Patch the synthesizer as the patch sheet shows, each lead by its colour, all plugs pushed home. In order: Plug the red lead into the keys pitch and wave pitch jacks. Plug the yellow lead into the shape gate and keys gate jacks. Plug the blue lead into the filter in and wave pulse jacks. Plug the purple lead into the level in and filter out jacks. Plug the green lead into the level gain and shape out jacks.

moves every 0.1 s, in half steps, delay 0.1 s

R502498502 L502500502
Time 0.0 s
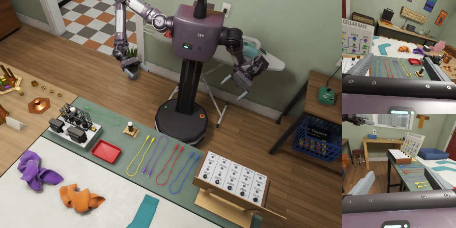C554 R467756511570507429431481430110e431690612 L591730460428507431432475569110e638776562

R502494502 L502496502
R502484502e500486500 L502484502e500484500
R502470502e498470498 L502468502e498468502
R502458502e498458498 L502458504e500458500
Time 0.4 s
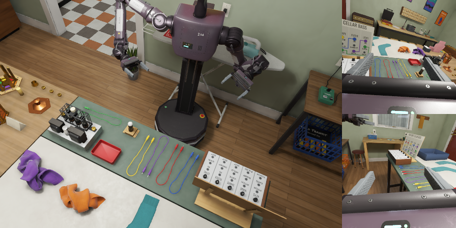C554 R467752511570507429431481430110e431686612 L591726460428507431432476569110e638772561

R500448502e502454504 L502450504e505458493
R502448502e504456504 L502450502e507458491
R502456502e500460502 L502456502e504460496
R502462502e500462500 L502460502e500462500
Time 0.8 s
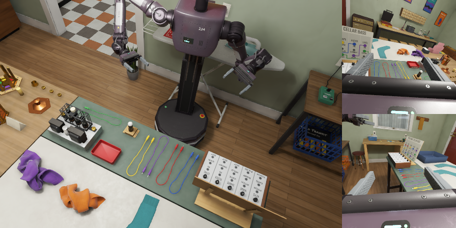C554 R467742511570507429431481430110e432677613 L591716460428507431432475569110e639763560

R502460502e500462498 L500460502e498462500
R502458502e500460500 L500458502e500460500
R502458502e500460500 L502458502e500460500
R502460502e498462498 L502462502e498460502
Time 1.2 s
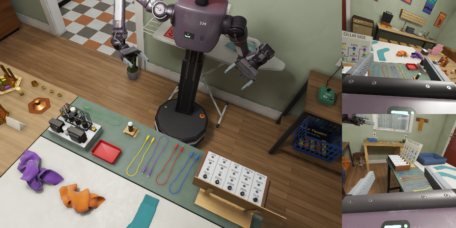C554 R467733511570507429431481430110e432668613 L590707460428507431432475569110e639754560

R502460502e498460498 L502460502e498460502
R500464502e498462496 L502464502e496460504
R500474502e493470495 L502474502e491466509
hold
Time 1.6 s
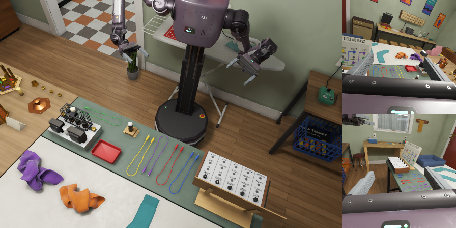C554 R467725511570507429431481430110e431660612 L591699460428507431432475569110e638745561

hold
R502498502
hold
hold
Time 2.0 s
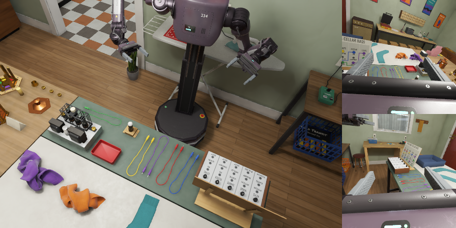C554 R467725511570507429431481430110e431659612 L590699460428507431432475569110e638745561

hold
R502502498502500500500
R503510488506502499500
R503524472512506501500
R503536455518510500500
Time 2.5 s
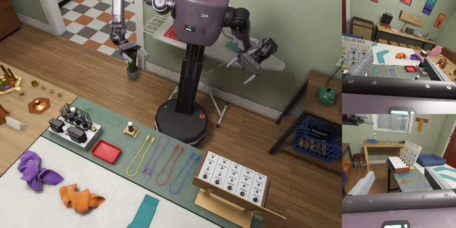C554 R467727508569509429430483430110e430661611 L590699460428507431432475569110e638745561

R506548445524512499500e476526464
R507560435528514501500e473532457
R506568429530518503500e473544453
R508572427531522505500
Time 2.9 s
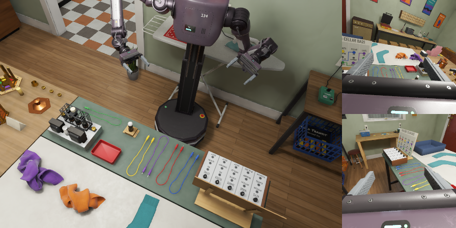C554 R468739495562523425424496435110e424669601 L590699460428507431432475569110e638745562

R508572427533526506500
R506572429533528508500
R503566433531530511500
R497560440527534511500e497570454
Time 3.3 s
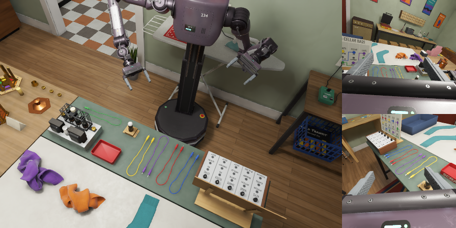C554 R470756478546545423413506452110e421683591 L590699460428507431432475569110e637745562

R495552450525534511500e502576464
R488546463523534512500e509576469 L502498504
R483532470519532510500e511564471
R482526480517530510500e513558474
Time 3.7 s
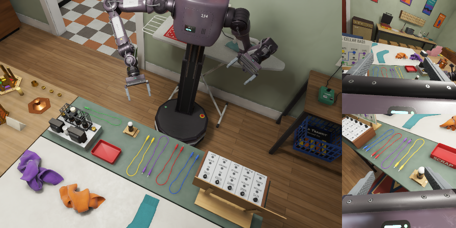C554 R468767467522562424403506476110e422698583 L591699460428507431432475569110e638745562

R482520486513526509500e516554480
R483516492511522507500e515546486
R486510498509518505500e511532489
R492504501504510504500e507520493
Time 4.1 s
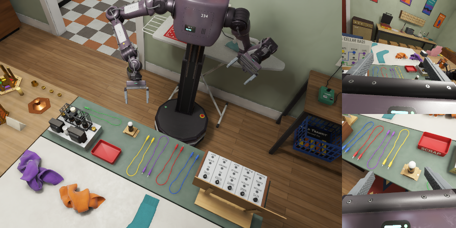C554 R464772464504570428400501495110e425708580 L591699460428507431432475569110e638745562

R498500500502504502500
hold
R500498502
hold
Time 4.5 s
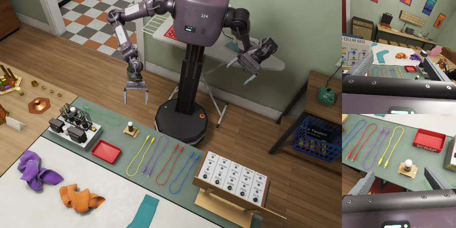C554 R463772464501571430400500499110e425709580 L591699460428507431432475569110e638745562

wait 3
R502496504
hold
hold
R500500504500500500484
R506500513506502497500
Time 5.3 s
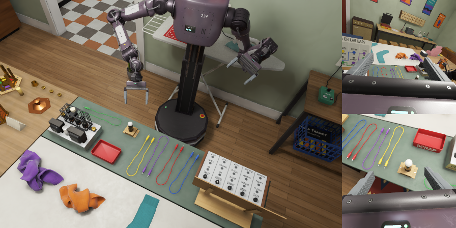C554 R463772464501571430400500499110e425709580 L591699460428507431432475569110e638745561

R509500527513504492460
R515502545525508485460
R521504564536512478460
R524506576544516475460
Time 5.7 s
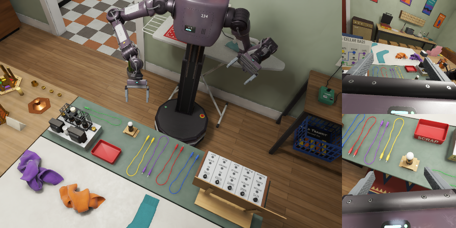C554 R466773472505580440400508504094e425707579 L591699460428507431432475569110e638745561

R525506582549518474460
R523504580554518476460e503506455
R520502574554520478460e500494446
R515502561550520482463e500486442
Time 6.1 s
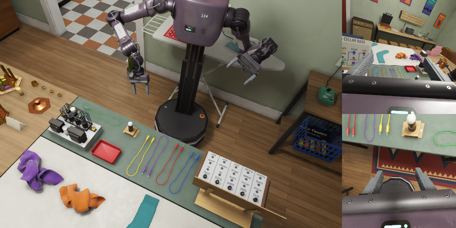C554 R470774488514595472405521523056e425707571 L591699460428507431432475569110e638745562

R514502553547518487500e496472444
R513508547547516489500e495454436
R509518543547516491500e498446430
R504528540547518493500e506456429
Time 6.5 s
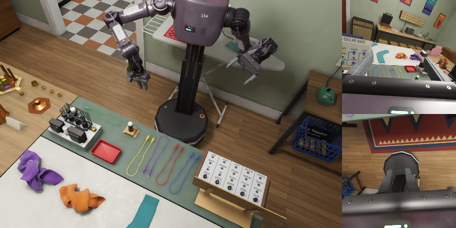C554 R473776500522597504412518543026e424698558 L591699460428507431432475569110e638745562

R500538536548518497500e516474428
R500542532544516497500e524488427
R500534522530510499500e522498445
R502520514518506500500e516502466
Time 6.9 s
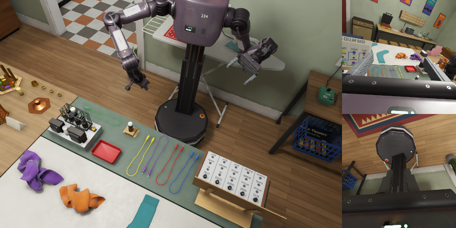C554 R473784506527590533418503558026e428694545 L591699460428507431431475569110e638745562

R501508510e508502483
hold
hold
hold
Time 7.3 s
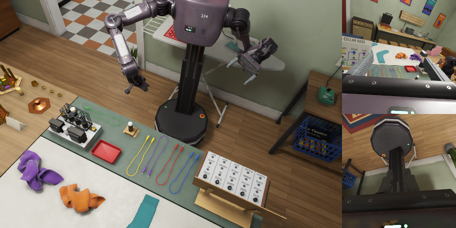C554 R473786508528588538419500559026e429694543 L591699460428507431432475569110e638745562

B501501500
B503504499
B508511497
B514518495
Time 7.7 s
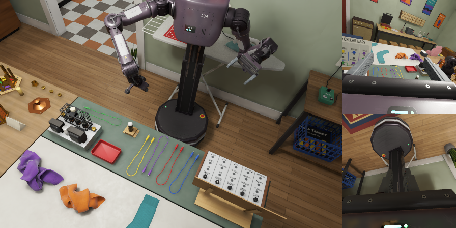C554 R473786507528588537420500559026e431694542 L591699459428507431432476569110e639745559

B519525493
B523531492
B527536490
B532541490
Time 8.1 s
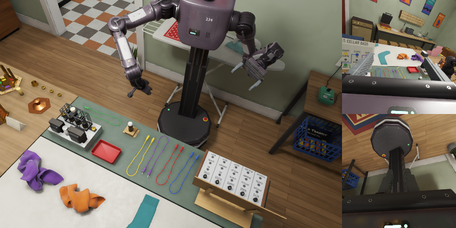C554 R481786497528589537421500561026e440695532 L598699447426507433433475570110e649745544

B536545490
B539548488
B541550484
B542552482
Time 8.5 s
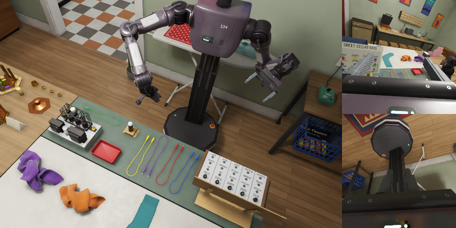C554 R494785481530589535423500564026e455695513 L609698427424507435436476573110e665745517

B541554484
B541555486
B540555486
B538553486
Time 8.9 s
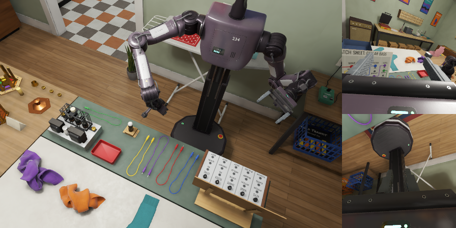C554 R508785458531589534426500568026e471695493 L620699398421507439440475576110e680745487

B537550486
B536547487
B533543488
B530539489
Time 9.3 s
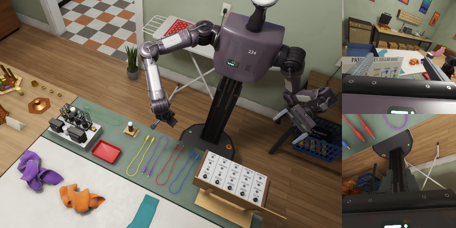C554 R520785439533589533429500571026e484695476 L630699374418507443443475578110e693745461

B526534490
B522529492
B517522494
B512516496
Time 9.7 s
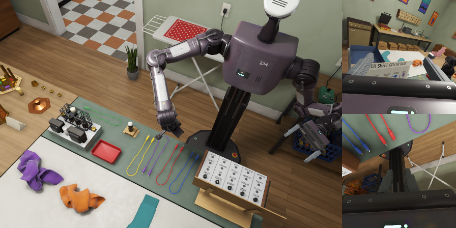C554 R528785425533589532431500573026e492695465 L635699358417507445445475580110e700745445

B507509497
hold
hold
hold
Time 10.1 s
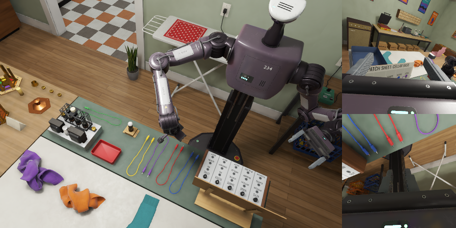C554 R529785422534589532432500573026e493695463 L636699354416507446446475580110e701745442

hold
hold
hold
hold
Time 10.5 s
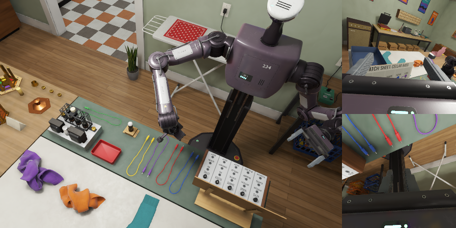C554 R529785423534589532432500573026e493695463 L636699355416507445446476580110e701745442

hold
hold
hold
R498518496e495494511 L498504496
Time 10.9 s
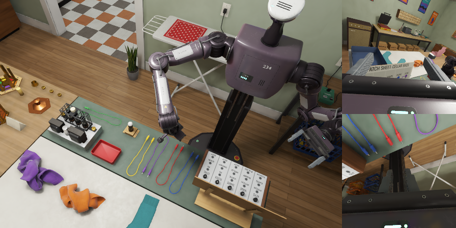C554 R529785423534589532432500573026e493695463 L636699354416507445446476580110e701745442

R497536494e498494500
R497560494e501494492
R494580497e506498479
R494582497e508512483
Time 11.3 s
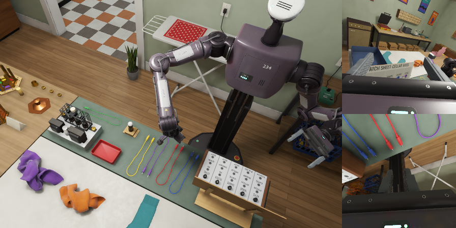C554 R529795422534588532432500573026e495695457 L636699354416507445446475580110e701745442

R496574496
R496552498
R498530498500500500500
R498516498
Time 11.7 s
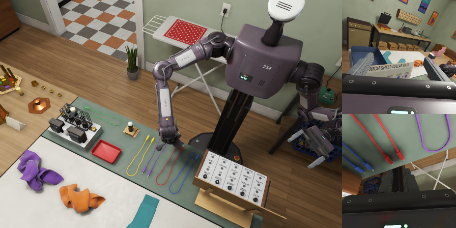C554 R528808422534588532432500573026e499700453 L636699354416507445446475580110e701745442

hold
hold
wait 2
R497504494
R495506492
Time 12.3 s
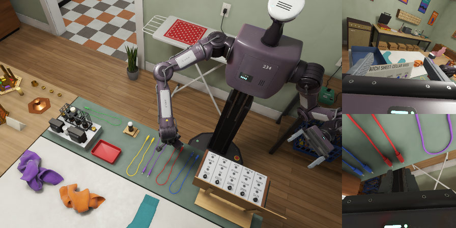C554 R528809422534588532432500573026e499700453 L636699354416507445446475580110e701745442

R493508493
hold
hold
hold
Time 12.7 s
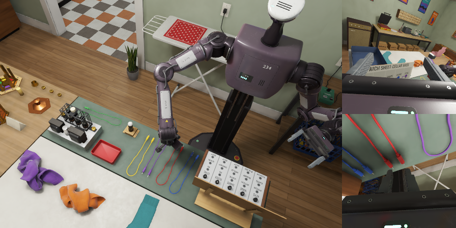C554 R528809422534588532432500573026e499701452 L636699354416507445446475580110e701745442

R498516500
R498528500
R498540502500498498500
R498546502
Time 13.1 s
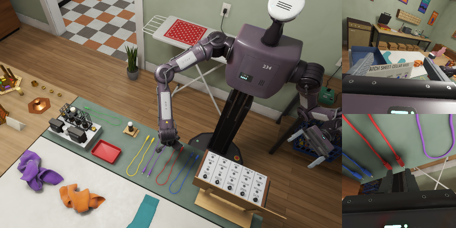C554 R528814422534588532431500573026e501703451 L636699354416507445446475580110e701745442

R498540502
R498530500
R498522496
R498516496 L498502496
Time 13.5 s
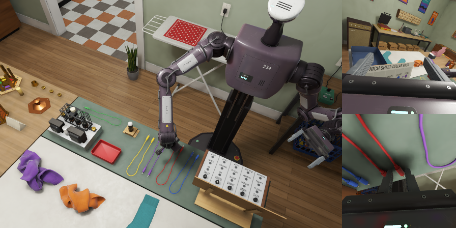C554 R528820423535588532431501573026e503707450 L636699354416507445446475580110e701745442

hold
R498508498500500500474
hold
hold
hold
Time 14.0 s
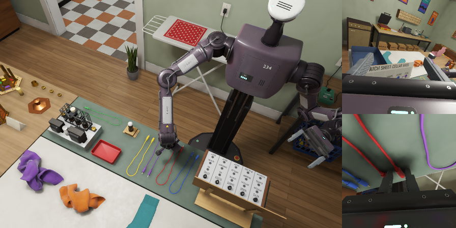C554 R527820423534588532431500573023e503707450 L636699354416507445446475580110e701745442

hold
R503508494500498500500
hold
R502508496
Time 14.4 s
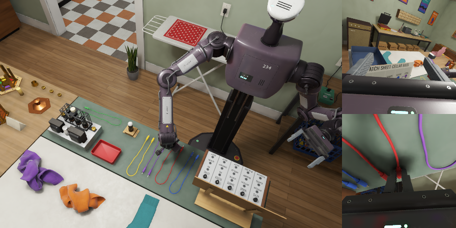C554 R528820423534588532431500572010e504707449 L636699354416507445446475580110e701745442

hold
hold
R500500498 L487508487500500498486
R500490498 L475514475500502496460
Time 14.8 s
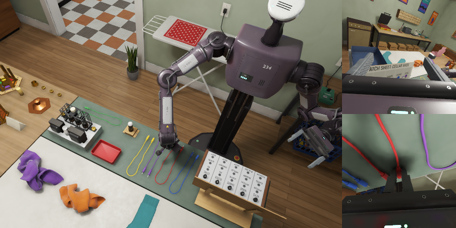C554 R528820423534588532431500572010e503707450 L635700354416508446445476580110e701745441

R498470496 L463522460501504494460
R497452494500500498500 L451532453501504492460
R493432493494496497500 L435538459499506492460
R491418491489492493500 L422544470499506490460
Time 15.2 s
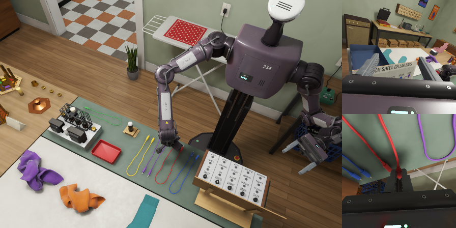C554 R528809422534589530430503571010e498700454 L625706345415512449447479582072e702744431

R487404487481486488500 L413546492499506488464
R484396482472482485500 L409548510501508488500e475512495
R479388476464476484500 L408550526501508488500e472514505
R477384474460472482500 L410550538499508488500e473514515
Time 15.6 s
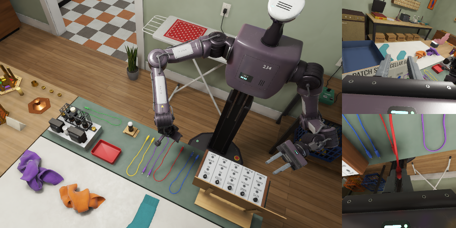C554 R524785419540590517422524558010e490688468 L605716346414520454450483585036e696746426

R477382470456472483500 L414550546499508488500e476514523
R479382470454472485500 L419552553501508488500e477514527
R479382470455472489500 L426554558501510488500e480514534
R476382468453472491500 L431554564501510488500e483512542
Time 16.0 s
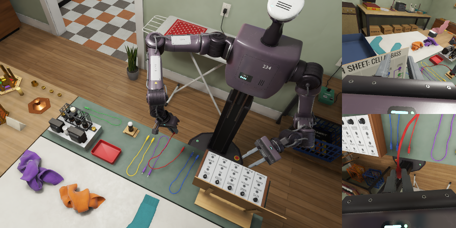C554 R519758413548587495417548527010e488679485 L587727358413528460455488589036e689750429

R476380468451472493500 L435556568500510486500e485508548
R476380468451474497500 L439558571500510486500e487508550
R481380470450474500500 L441560569500512486500e489506549
R483378474450476502500 L441560565500512486500e489504544
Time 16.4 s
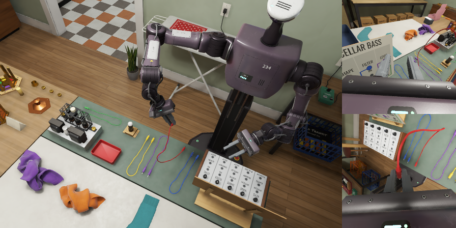C554 R515731407554580473416553490010e488675496 L572739374414538467461493592036e684752436

R485376475450478504500 L436560557498512486500e489504527
R490376479448478506500 L429562552500512486500e497502488
R496374482449480510500 L422562545501514488500e500498448
R498374486449482512500 L422562539501514488500e490494427
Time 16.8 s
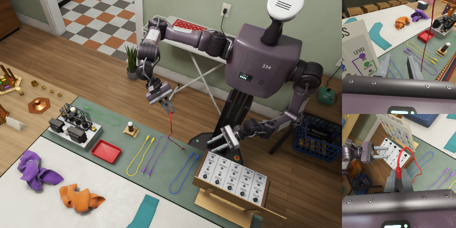C554 R512702404557568453418538457010e490674504 L556752387415546475470497595036e679753431

R501376488449484514500 L421562533501512488500e475490420
R499382490451486513500 L421560531501512488500e462488426
R499400492459488513500 L427554528501512488500e454490445
R499418492467490510500 L436548525499510490500e453488459
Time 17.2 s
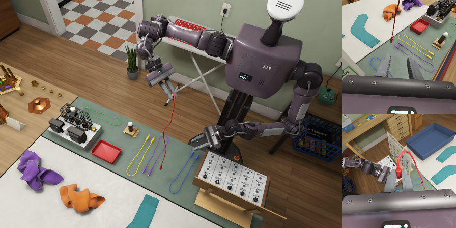C554 R512676402557553437422511439010e491674508 L538764395418555483479499598036e669751415

R501444494477494507500 L454534517499508494500e467492475
R501466494487498506500 L471522507502504496500
R503484494494500503500 L488512501502502498500
R502496496498500500500 L498504498
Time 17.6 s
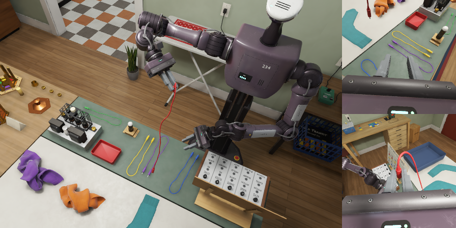C554 R512667402556548433423500436010e491673509 L531769398420558486482500598036e663749412

R502502496
hold
hold
hold
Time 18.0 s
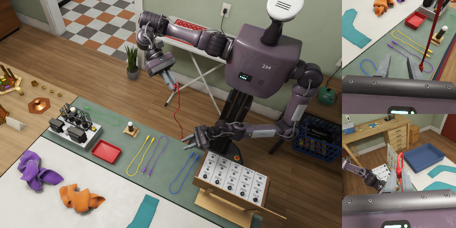C554 R512667402557547432423500436010e491674509 L531769398420558486482500598036e663749412

L499502494
R501502494 L499504492
L499504492
R501502494
